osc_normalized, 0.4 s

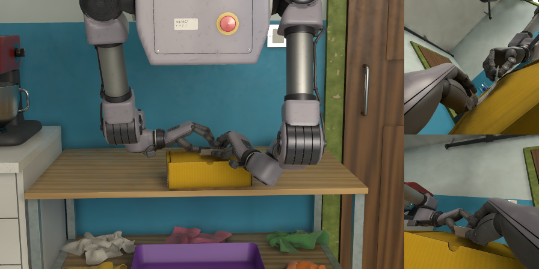R 383 -46 924, 66 64 -39, 53 -4 85, 0, tips 15 40 124, 21 53 126, 5 53 125, -11 54 121, -29 51 109. L 463 -28 918, 7 -83 -55, 8 55 -83, 7, tips 16 -39 122, 22 -61 125, 5 -62 125, -12 -62 122, -31 -63 110. Base. Camera -1417 39 1309, 98 -3 -18, -3 -100 -1

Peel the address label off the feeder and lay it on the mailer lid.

[-0.006, 0.002, 0.020, 0.000, 0.000, 0.000, 0.78, -0.001, -0.054, 0.000, 0.007, 0.046, 0.000, 0.000, 0.047, -0.001, -0.007, 0.047, 0.000, -0.008, 0.034, 0.000, 0.002, -0.002, -0.002, 0.000, 0.000, 0.000, 0.44, -0.004, 0.035, 0.005, 0.000, 0.000, 0.000, 0.000, 0.000, 0.000, 0.000, 0.000, 0.000, 0.000, 0.000, 0.000, 0.000, 0.000, 0.000]
